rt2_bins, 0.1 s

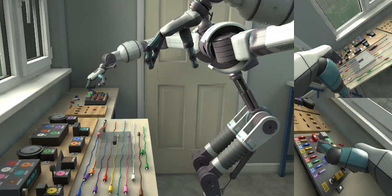R 805 -385 42, 1 1 -100, 86 52 2, 0, tips 116 60 78, 27 76 136, 9 54 93. L 362 582 369, 0 0 -100, -100 0 0, 119, tips 22 14 152, 30 -130 154, 6 -130 154. Base. Camera 445 1503 487, 0 -97 -25, -100 0 0

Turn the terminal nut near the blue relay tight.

0 124 125 127 128 128 129 255 128 128 128 128 128 128 128 128 128 128 128 128 128 128 128 0 128 128 128 128 128 128 128 128 128 128 128 128
